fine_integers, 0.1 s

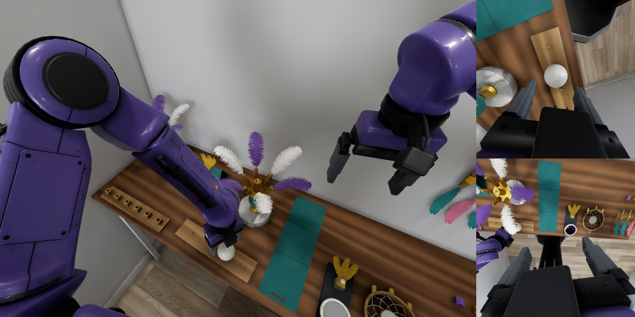R 402 -139 447, 0 0 -100, 0 -100 0, 94. L 358 117 116, 0 0 -100, -72 70 0, 70. Base. Camera 129 19 740, 66 17 -73, 24 -97 0
40164,-13867,44706,31412,-26,14,9400,35757,11730,11637,-12240,28931,60,7005,0,0,0

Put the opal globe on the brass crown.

40100,-13838,44732,31417,-23,17,9400,35769,11711,9796,-12176,28930,15,7005,1,-2,1
